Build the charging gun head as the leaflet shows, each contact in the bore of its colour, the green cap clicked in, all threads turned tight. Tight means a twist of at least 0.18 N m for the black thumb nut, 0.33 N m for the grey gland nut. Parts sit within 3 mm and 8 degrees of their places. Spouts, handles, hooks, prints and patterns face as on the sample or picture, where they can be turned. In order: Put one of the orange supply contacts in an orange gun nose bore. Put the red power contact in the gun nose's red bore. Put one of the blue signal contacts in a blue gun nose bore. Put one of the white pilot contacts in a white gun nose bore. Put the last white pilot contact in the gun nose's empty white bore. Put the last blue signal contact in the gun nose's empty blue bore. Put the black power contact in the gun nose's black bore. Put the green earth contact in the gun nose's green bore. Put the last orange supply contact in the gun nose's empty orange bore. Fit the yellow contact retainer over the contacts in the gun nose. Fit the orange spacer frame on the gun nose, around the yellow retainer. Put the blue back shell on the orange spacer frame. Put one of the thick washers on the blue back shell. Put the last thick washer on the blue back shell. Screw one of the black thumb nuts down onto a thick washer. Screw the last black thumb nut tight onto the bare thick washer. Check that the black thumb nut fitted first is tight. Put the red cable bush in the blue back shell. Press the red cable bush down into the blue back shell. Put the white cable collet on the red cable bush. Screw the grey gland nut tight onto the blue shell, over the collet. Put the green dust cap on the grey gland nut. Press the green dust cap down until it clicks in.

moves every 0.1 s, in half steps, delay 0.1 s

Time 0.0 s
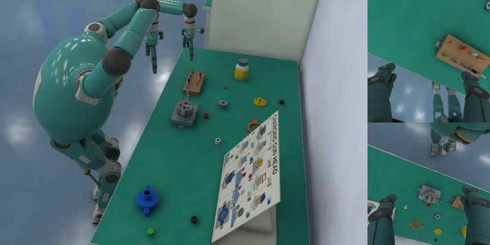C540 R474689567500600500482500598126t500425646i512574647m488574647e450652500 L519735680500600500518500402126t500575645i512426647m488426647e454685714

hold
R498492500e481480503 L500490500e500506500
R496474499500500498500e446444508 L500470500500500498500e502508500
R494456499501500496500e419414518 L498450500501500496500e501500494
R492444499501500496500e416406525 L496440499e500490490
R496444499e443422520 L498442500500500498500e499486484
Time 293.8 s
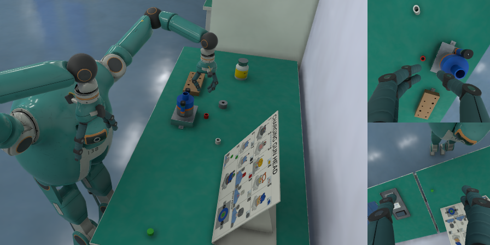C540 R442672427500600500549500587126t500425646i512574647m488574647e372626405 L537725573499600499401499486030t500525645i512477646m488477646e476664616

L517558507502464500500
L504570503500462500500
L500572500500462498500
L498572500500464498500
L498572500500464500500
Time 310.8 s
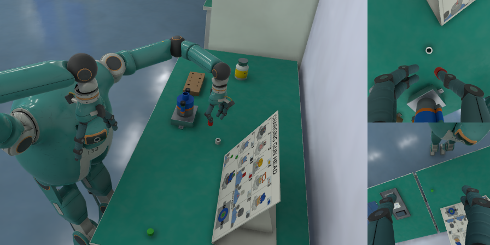C540 R441672427500600500549500587126t500425646i512574647m488574647e372626405 L547743532499600500423500436035t500526644i512473645m488473645e505691591

L512574480
L503558494
L500538498
L500520500
hold
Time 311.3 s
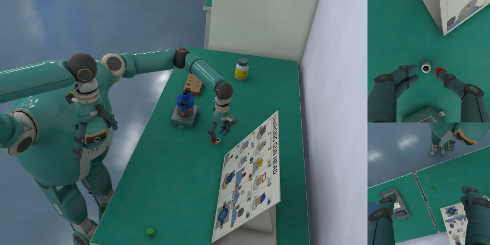C540 R441672427500600500549500587126t500425646i512574647m488574647e372626405 L549758528500600500423500436035t500526644i512473645m488473645e506697589

hold
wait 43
L500502500
L501514506
L502526511
L502530511
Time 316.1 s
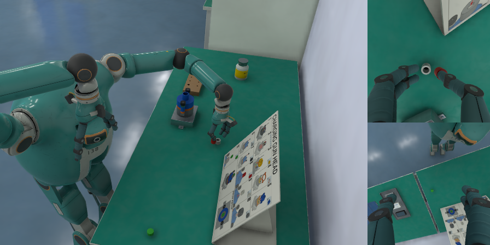C540 R441672427500600500549500587126t500425646i512574647m488574647e372626405 L549760529500600500423500436035t500526644i512473645m488473645e505698589

L501528504
L500516500
hold
hold
hold
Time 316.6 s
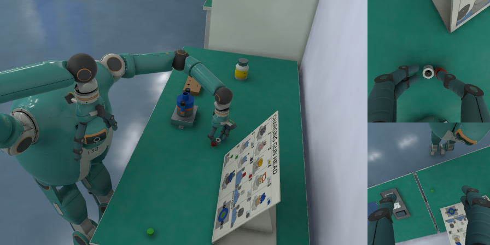C540 R441672427500600500549500587126t500425646i512574647m488574647e372626405 L550764530500600500423500436034t500525643i512473645m488473645e505700589

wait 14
Lt500505502i500498501m500498501
Lt500502501i500500501m500500501
Lt500501501i500501500m500501500
L498506500
Lt500501500
hold
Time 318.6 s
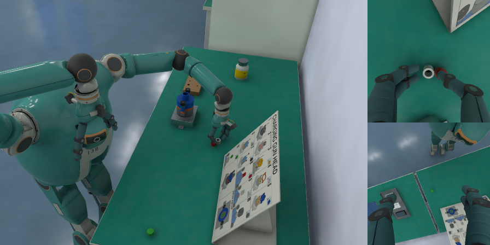C540 R441672427500600500549500587126t500425646i512574647m488574647e372626405 L550764530500600500423500436034t500525644i512473646m488474646e505700589

hold
hold
hold
hold
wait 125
L500492500
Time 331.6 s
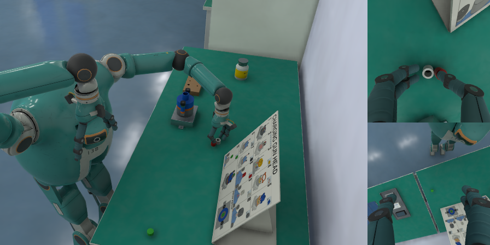C540 R441672427500600500549500587126t500425646i512574647m488574647e372626405 L549764530500600500423500436034t500525643i512473646m488474645e505700589

L500476500t500503501i500499500m500498500
L500452500t500508502i500494501m500493501
L500432502498502500500t500511502i500491501m500491501e498462510
L497414508494504497500t500510502m500492501
L491406515494506497500t500508501
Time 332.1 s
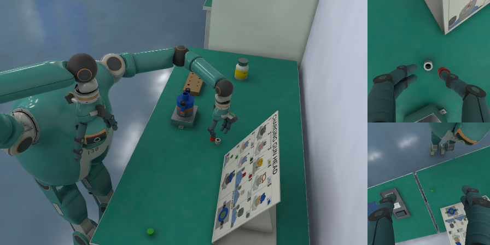C540 R442673427500600500549500587126t500425646i512574647m488574647e372626405 L549750530501600498422500437051t500535645i512467646m488466646e505692592

L482406533494506497500t500505500
L471414550492506499500
L462426562492508499500i500499500
L459434570492508497500
L455444577494506497500t500499500
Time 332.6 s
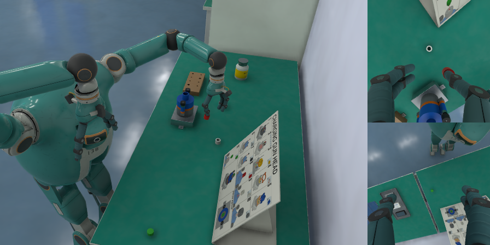C540 R442672427500600500549500587126t500425646i512574647m488574647e372626405 L541728544504600491418499442058t500540645i512465646m488464647e493678607

L453454581494506499500
L450468584492506499500t500498500
L450476586492506499500t500498500
L447486590492506499500t500498500e386414522
L449496588492506499500e394436515
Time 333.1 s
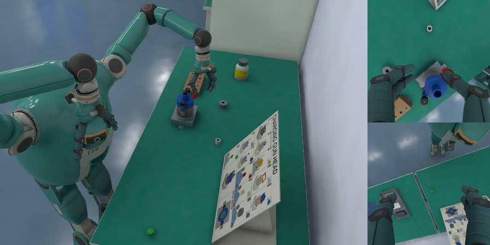C540 R441672427500600500549500587126t500425646i512574647m488574647e372626405 L527720566506599485415497447056t500538646i512464646m488464647e464653618

L458512576494506497500e417460507
L467530557496504499500t500499500
L482532531498502500500
L494528511t500499500
L499518504
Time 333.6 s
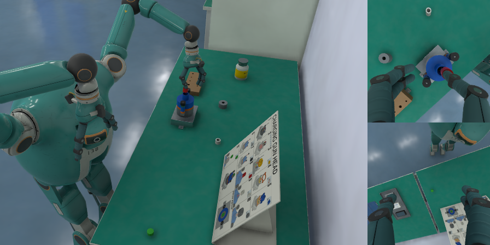C540 R441672427500600500549500587126t500425646i512574647m488574647e372626405 L520725579507598481413496450055t500537646i512464646m488464647e451647620

hold
L500502500
hold
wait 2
L500500500505500495500
L500502500512500490500
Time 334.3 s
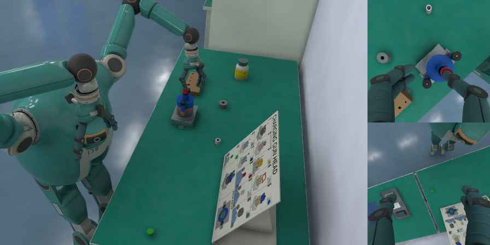C540 R442672427500600500549500587126t500425646i512574647m488574647e372626405 L520727579507598481413497450055t500537646i512464646m488464647e451647619

L500502500510500492500
hold
hold
hold
Lt500501500
hold
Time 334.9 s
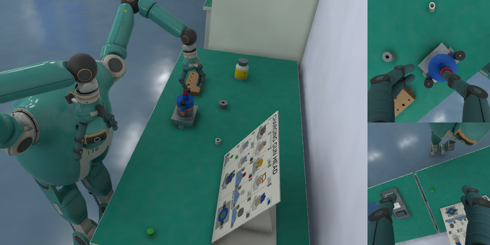C540 R442672427500600500549500587126t500425646i512574647m488574647e372626405 L520727579512598487413503450055t500537646i512464646m488464647e450646619

hold
hold
hold
L500500500500500498500
hold
hold
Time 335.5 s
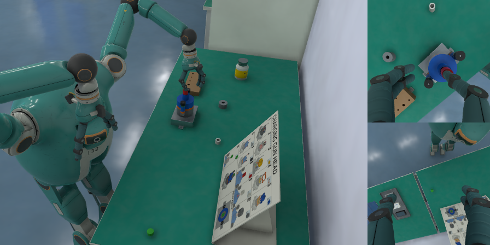C540 R442672427500600500549500587126t500425646i512574647m488574647e372626405 L520727579513598487413504450056t500537646i512464646m488464647e450646619

L500502500
L500504500t500500499
L500506500
hold
L500504500
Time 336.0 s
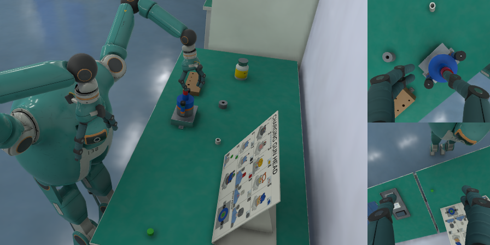C540 R441672427500600500549500587126t500425646i512574647m488574647e372626405 L520727579513598487413504450056t500537645i512464646m488464647e450646619

L500506500
L500510500t500500501
L500500500
Lt500500501
hold
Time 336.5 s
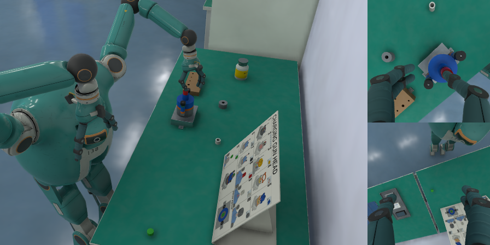C540 R442673427500600500549500587126t500425646i512574647m488574647e372626405 L520728579512598487413504450055t500537645i512464646m488464647e450646619

Lt500500501
hold
hold
L500500500t500501500
L500498500
L500496500500500498500
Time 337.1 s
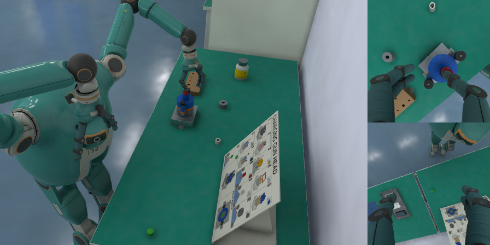C540 R442672427500600500549500587126t500425646i512574647m488574647e372626405 L520727579512598487413504450055t500537646i512464646m488464647e450646619

L500496500503500492500
L498498500504500491500
L498500500503500492500
L500502500503500496500
hold
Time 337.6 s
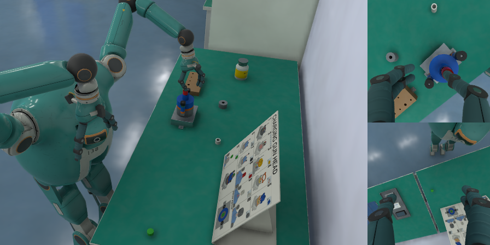C540 R441672427500600500549500587126t500425646i512574647m488574647e372626405 L520727579518598489414510450056t500538646i512464646m488464647e448645618

L500504500t500500499
L500506500
L500508500
L500500500t500499500
hold
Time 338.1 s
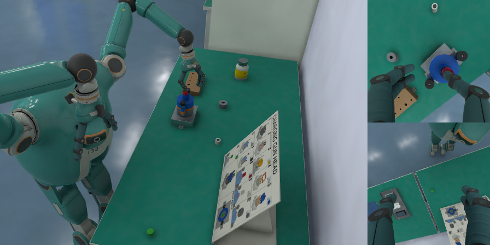C540 R441673427500600500549500587126t500425646i512574647m488574647e372626405 L520727579518598489414510450056t500537645i512464646m488464647e448645618

hold
hold
Lt500500501
hold
hold
L502500502
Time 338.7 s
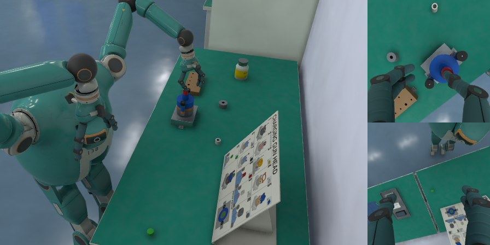C540 R441672427500600500549500587126t500425646i512574647m488574647e372626405 L520727579518598489414511450055t500537646i512464646m488464647e448644618

hold
hold
L502500502
hold
L500502500
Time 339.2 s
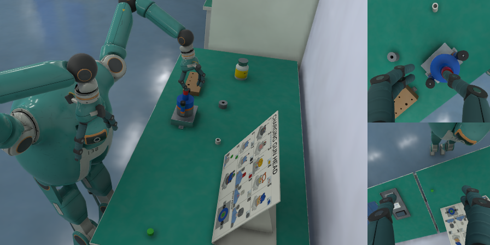C540 R441672427500600500549500587126t500425646i512574647m488574647e372626405 L521727580518598489414511450055t500537646i512464646m488464647e448645618

L500504500t500500499
L500504500
L500504500
L500506500
L500506500
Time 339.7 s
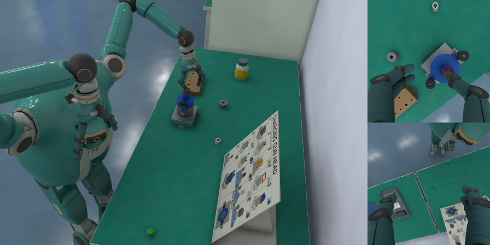C540 R441672427500600500549500587126t500425646i512574647m488574647e372626405 L521728580518598489414511450056t500537645i512464646m488464647e448645618

L500506500
L500506500
Lt500499500
L500504500
L500506500
